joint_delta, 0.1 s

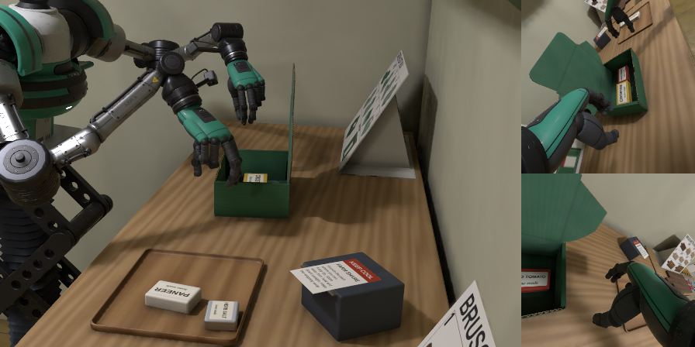R joints 44 39 -34 120 22 -110 65, 496 -214 117, 0 -1 -100, 88 -48 1, 73, tips 15 3 125, 24 91 125, 7 91 125, -10 40 66, -21 39 60. L joints 55 56 -41 115 79 -71 -13, 484 152 146, 10 2 -100, -52 85 -4, 35, tips 15 -22 124, 24 -72 125, 6 -72 125, -10 -40 67, -21 -39 60. Torso joints 269. Base. Camera 770 -1414 533, -14 94 -32, 99 16 2

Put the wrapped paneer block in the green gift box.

R457580539545523440609501t500500500m500500500r500500500l500500499 L500499499500499500500499t500500500i500500500m500500500r500500501l500500500 B500500500
